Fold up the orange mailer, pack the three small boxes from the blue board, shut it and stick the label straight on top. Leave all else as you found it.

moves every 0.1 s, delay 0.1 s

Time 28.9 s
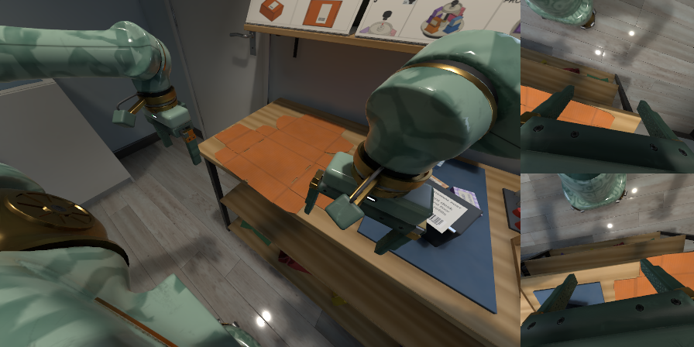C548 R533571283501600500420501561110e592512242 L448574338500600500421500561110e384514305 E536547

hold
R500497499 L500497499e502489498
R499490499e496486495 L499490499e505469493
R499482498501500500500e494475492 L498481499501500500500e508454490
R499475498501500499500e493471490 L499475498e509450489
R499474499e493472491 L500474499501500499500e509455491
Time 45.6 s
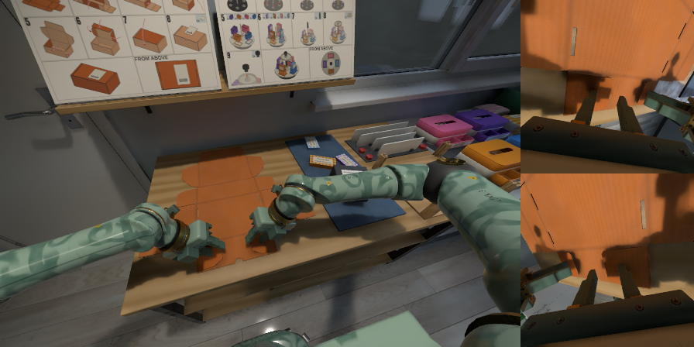C547 R494627303451587488584550520036e592566306 L468626297548587511584451521036e380571255 E486546

R500502500
hold
hold
R505481501501500497500 L495482499499500503500
R512462504502500493500e503471509 L488463498498500506500
R518455509502500491500e504463509 L480455500498500509500
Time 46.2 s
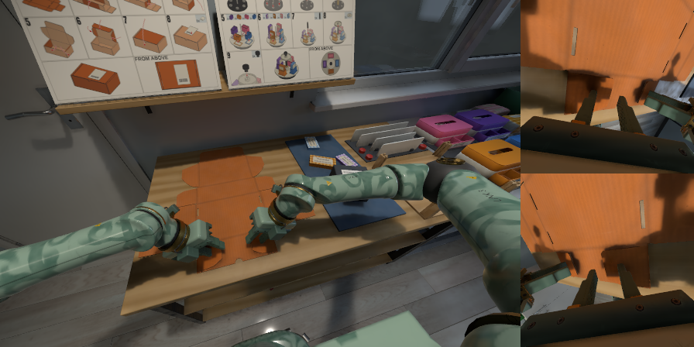C547 R495624303453587489585548520036e592564306 L467623297546588511585453521036e379569255 E486546

R523462515502500489506 L472461503497500511506
R527478527503500489500 L463477511497500510500
R529493538502500490508 L456492518497500510509
R529502542502500491500 L453502521497500509500
R530505542502500491507 L453506522498500509507
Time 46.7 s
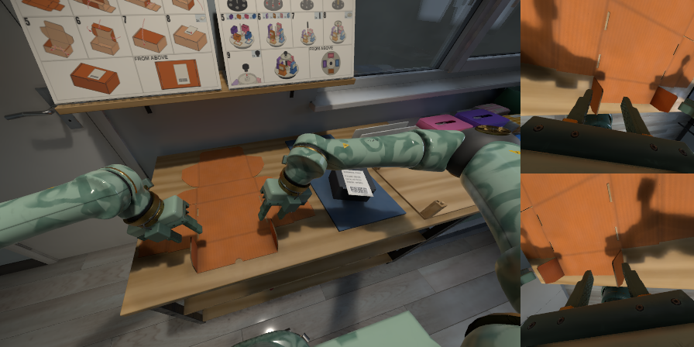C547 R507609315469595493592532522050e595549308 L450608302530595507592469523050e375554257 E486546

R532510538502500491500 L453511518498500509500
R534515535503500492506 L453515513498500508506
R537520530503500492500 L453520508498500507500
R537524526502500493507 L455524505498500507507e496503491
R531530521502500494500 L463530503499500506500e498506494
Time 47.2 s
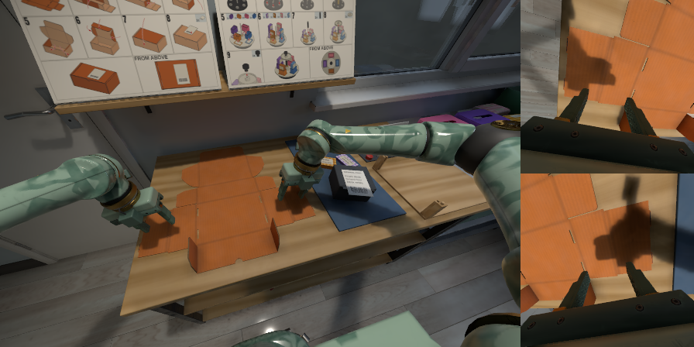C547 R526616334484599496596516523063e598546306 L425615311516599503596484524063e372553253 E486546

R523533516502500496500 L472532502500500505500
R512522508501500497500 L484522500500500503500
R504507503 L495507500
hold
hold
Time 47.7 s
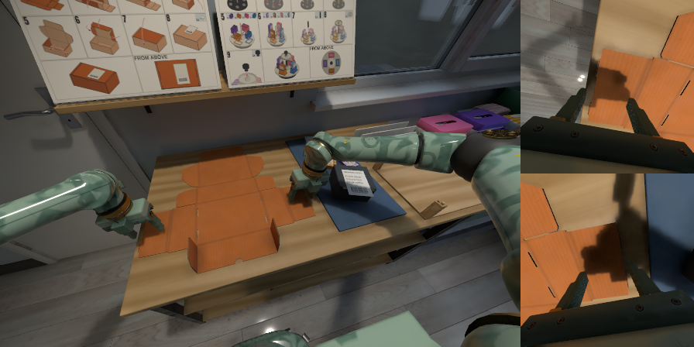C547 R536628341491600497597510523070e599550306 L413627312509600502597490523070e372557251 E486546

R500500499
hold
hold
R500499499
L501499500
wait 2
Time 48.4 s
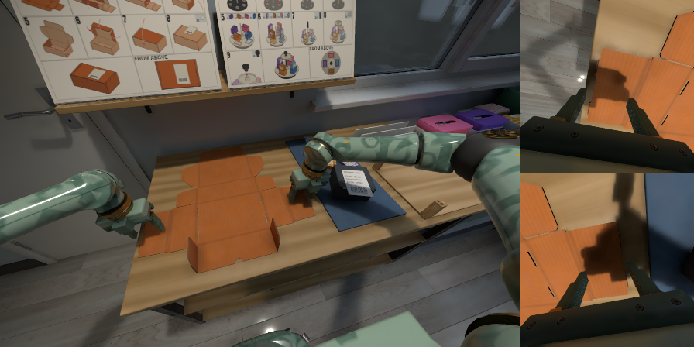C547 R536628341491600498597509523070e599550306 L413627313509600502597491524070e372557251 E486546

hold
R499507499 L503506501
R499513499 L505512502
R498510499 L505510502
R498503499 L504503501
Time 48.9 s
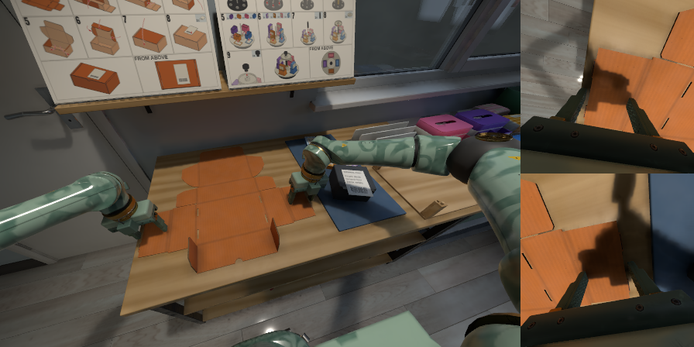C547 R536631341491600498597509523070e598551306 L414630313509600502597491524070e373558252 E486546

R495501498 L506501502
R492501497 L508500502
R494499498 L506499501
R496496498 L504496501
R496492499 L505492501
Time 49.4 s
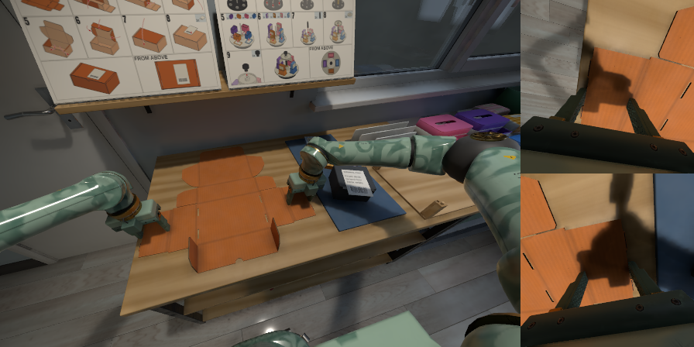C547 R534631341492600498597508523071e597552307 L416630314508600502597492524071e374558254 E486546

R495488499 L506488501
R493484498 L507484501
R491481497 L510481502
R489480496 L512480502
R487481496e497490503 L515481503
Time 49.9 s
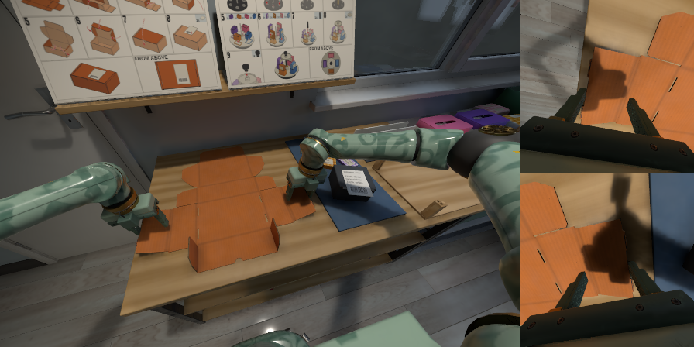C547 R533624341493600498597508522072e597549307 L417623314507600502597493524071e374555255 E486546

R485483495e495491504 L516483504
R483484495499499502495 L518484504501500498495
R482486495 L519486504
R480489494500500503494 L520489505500500498491
R479492494500500502500 L521493505
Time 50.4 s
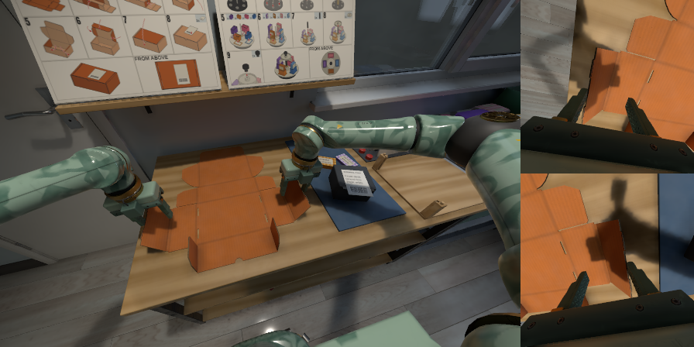C547 R526614339492600498597508523062e594544310 L424613316507600502597493524062e375551259 E486546

R479495494499499502494 L522495505500500498494
R479498494 L522498505
R479501494500500501495 L521500505501500498495
R479504494500500501500 L521503505
R481505494 L519504505
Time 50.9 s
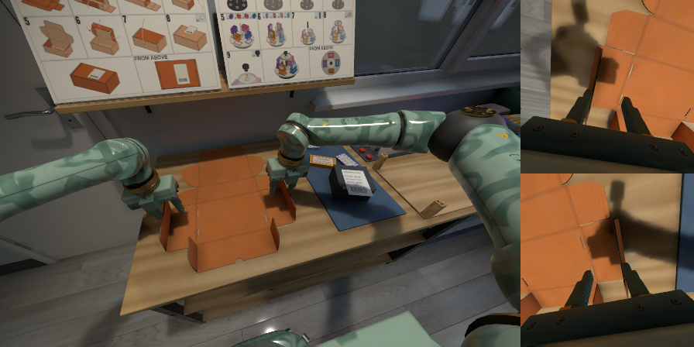C547 R516612337492600498597509523051e587543313 L434611318508600502597492524052e380550265 E486546

R489504496 L512503503
R496501498499500502500 L505500501501501498500
R500495500497500510500 L500495500503501490500
R502490502495500519500 L497490501504500482500
R502487503494500523500 L496487502505500478500
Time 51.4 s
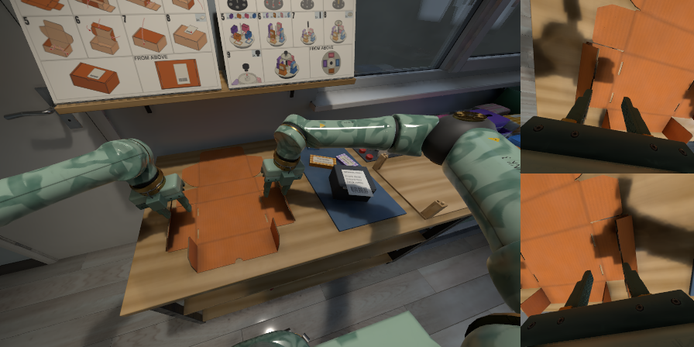C547 R511612335481598495595519523051e586545313 L439611319518598504595481523052e381552266 E486546

R502486505494500523500 L496487504506500477500
R502485514495500521500 L491486510506499479500
R502486523496500516500 L487486519505499484500
R499492533500500501500 L485492529501500499500e509494515
R496501540503500487500 L484501536496500513500
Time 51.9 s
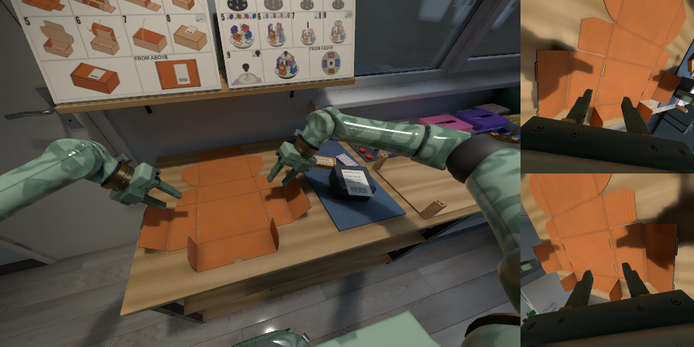C547 R512605343450585488583552520051e598551306 L434604326550586512583449521052e374557255 E486546

R496508541505500479500 L483507537494500521500
R497514536506501477500 L484514533494500523500
R498525527507501479500 L488525524495500522500
R499537518506500482500 L492537515496500519500
R499545509504500488500 L497545508498500513500
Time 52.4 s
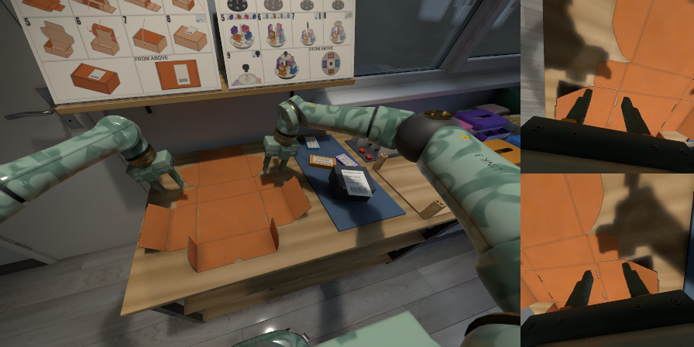C547 R511614362482598495596519523051e576546316 L427613343518598503596482523052e390553273 E486546

R498545503502500494500 L500545503
R499529500 L501528500500500503500
R500510499 L500509499
L500500499
R501499499501500499500
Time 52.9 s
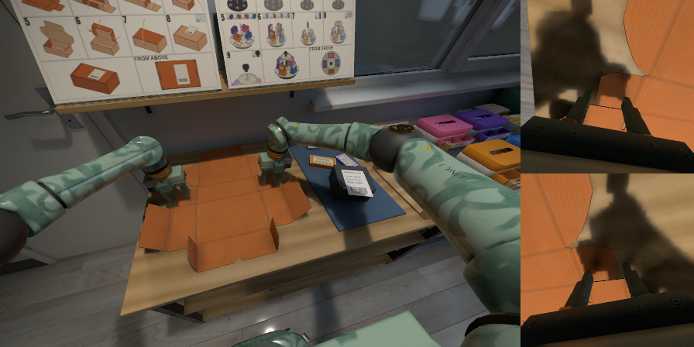C547 R510628363490599497597511523051e566554317 L427627345509600502597491523052e398560277 E486546

hold
hold
R498505501 L501505502
R496510503 L502509504
R496509502 L503508503
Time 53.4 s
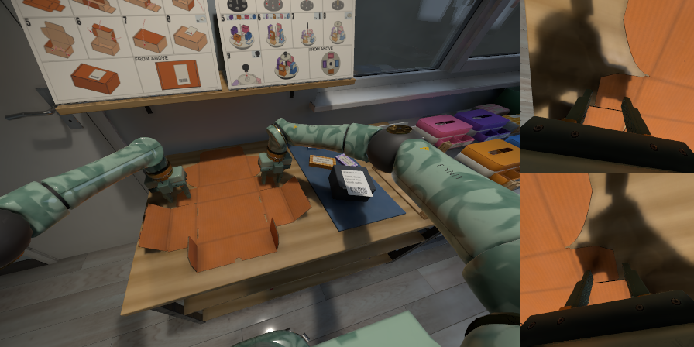C547 R510630364491600498597510523051e565554317 L427629345509600502597491523052e398560278 E486546

R497504500 L503503502
R495502498 L505500501
R492502497 L507500502
R493500497499500501497 L505498501
R495498498499500501497 L503496501
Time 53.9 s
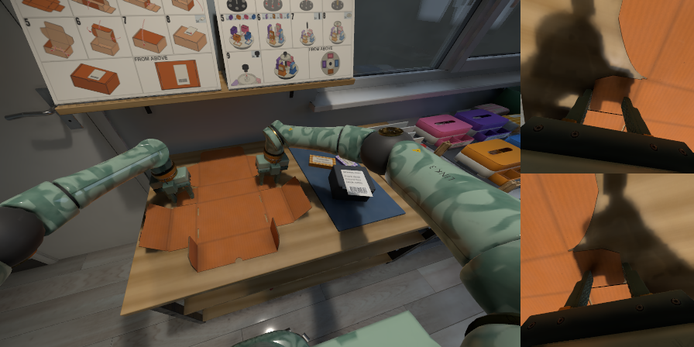C547 R508631364492600498597508523052e562555317 L429630347508600502597492524052e401562279 E486546

R495493498 L503491501501500499497
R495487497500499503500 L505487501501500498500e495491501
R493481496499499505500 L509481501501500495500e494490500
R490478496498500507500 L512479502502500493500e494492498
R486477495498500509500 L515477503503500490500
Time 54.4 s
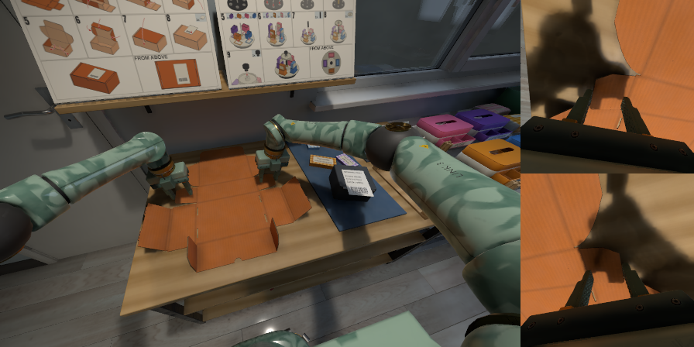C547 R507625364489599497597512523050e564553317 L430624347510599503597489524050e399558279 E486546

R483479494497499512500 L517479504503500488500
R481481494496499514500 L520482504503500486500
R478483493495500515500 L522484505504500484500
R476487493495500516500 L525488506504500484500
R475491492496500515500 L526491506504500484500
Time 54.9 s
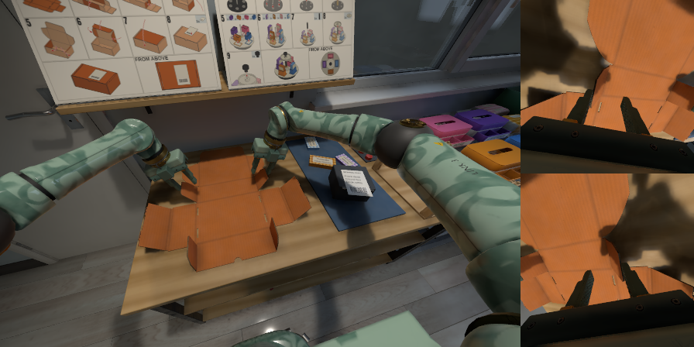C547 R499614363468595493592533521049e568551318 L438613349531595508592468522049e396556278 E486546

R475497492496500513500 L527497507503500486500
R475502492496499511500 L526502506502500489500
R477510492 L523510506502500494500
R481517493498500503500 L518516505501500497500
R486520495499501502497 L514519504500500498497
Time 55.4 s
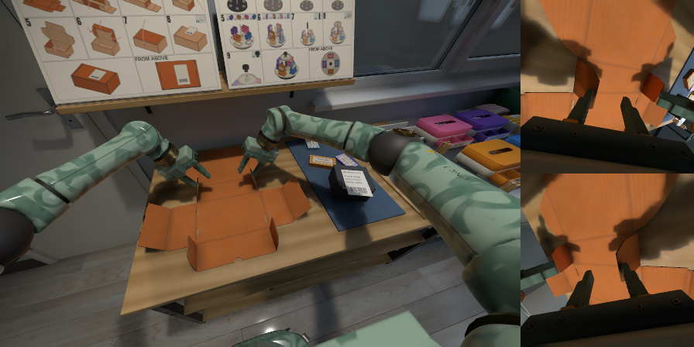C547 R487614359453587488585549520049e566555317 L451612352547587511585452521049e399560278 E486546

R491518497500500501492 L510518501500500499492
R495521497 L507520500
R496521498500500500495 L503521500501500500495
R497516499 L503516500
R498509499 L502510500
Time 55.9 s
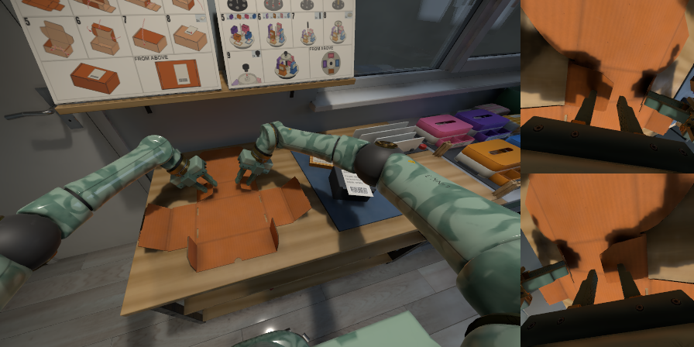C547 R482624358451587488584550520036e561562315 L455623352549587511584450520036e404566279 E486546

R499506499 L502506500
R499505499 L502504500
R499503500 L501503500
R499503500 L501503499
Le499498501
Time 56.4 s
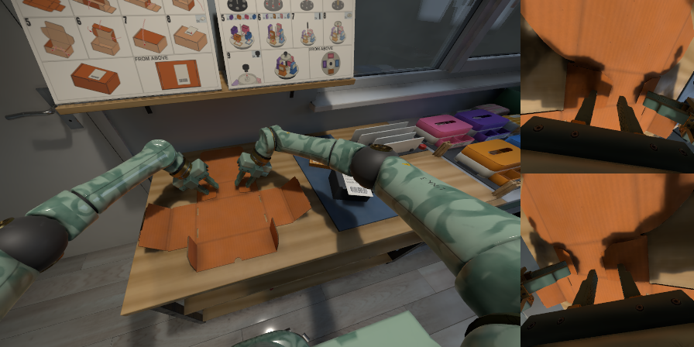C547 R482627358451587488584550520036e559564315 L455625353548587512584450520036e406568279 E486546

hold
hold
hold
R505482501501500497500 L498490499499500501500
R512462502502501493500 L495479498498500503500
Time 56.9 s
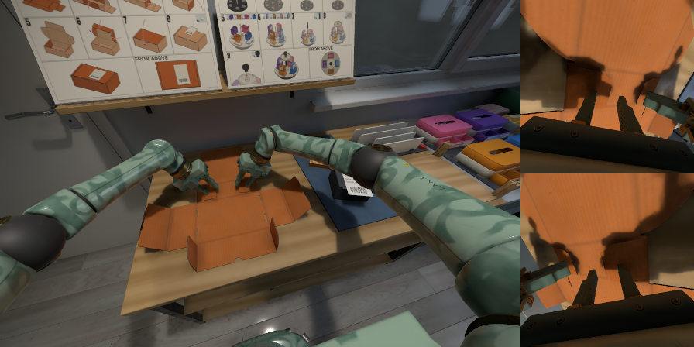C547 R482626358452587488585549520036e559564315 L455625353548587512585451520036e405567279 E486546

R520452499501505490500 L492471498499500505500
R525458491500510487503 L491471497499500506500
R528472479498519485500 L492473495498500507500
R530485468495527485500 L494475492497500508506
R529493461494531486500 L500482486497500510500
